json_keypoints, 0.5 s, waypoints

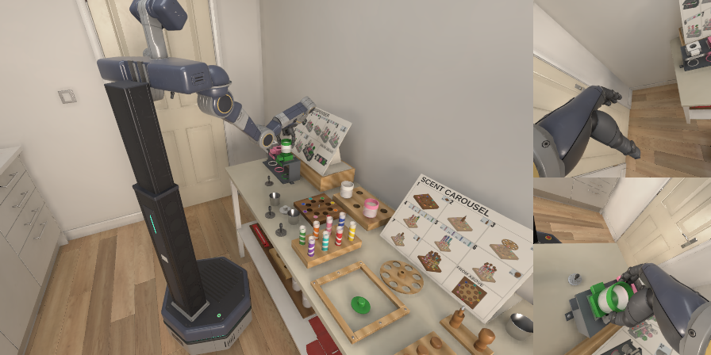R 558 -200 227, 3 -2 -100, -14 99 -2, 56, tips 15 11 125, 24 82 125, 6 82 125, -10 40 66, -21 39 59. L 353 368 465, 0 0 -100, -100 0 0, 96, tips 15 12 123, 21 -106 124, 4 -106 125, -13 -107 122, -28 -104 102. Base. Camera -565 -930 803, 68 53 -51, 60 -80 -4
{"right": {"points": [555.1, -197.6, 346.6, 564.0, -237.8, 227.6, 552.9, -162.2, 225.8], "thumb": [14.9, 10.6, 124.6], "index": [24.2, 81.7, 125.4], "middle": [6.2, 82.4, 125.0], "ring": [-9.7, 40.0, 65.8], "little": [-20.9, 39.1, 59.5]}, "left": {"points": [353.0, 368.6, 585.0, 294.7, 368.4, 465.1, 410.7, 368.4, 464.8], "thumb": [15.0, 12.0, 123.1], "index": [21.1, -105.7, 124.2], "middle": [4.0, -106.2, 125.3], "ring": [-12.6, -106.9, 121.5], "little": [-28.2, -104.4, 102.2]}, "base": [0.0, 0.0, 0.000]}

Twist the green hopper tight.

{"right": {"points": [555.6, -197.1, 346.3, 557.8, -228.6, 227.1, 560.3, -171.5, 225.8], "thumb": [16.4, 26.5, 122.6], "index": [23.3, 72.8, 124.5], "middle": [6.3, 73.7, 123.5], "ring": [-9.7, 40.0, 62.8], "little": [-20.9, 39.1, 57.5]}, "left": {"points": [352.7, 368.9, 585.0, 294.4, 368.6, 465.2, 410.4, 368.6, 464.9]}, "base": [0.0, -0.1, 0.000]}
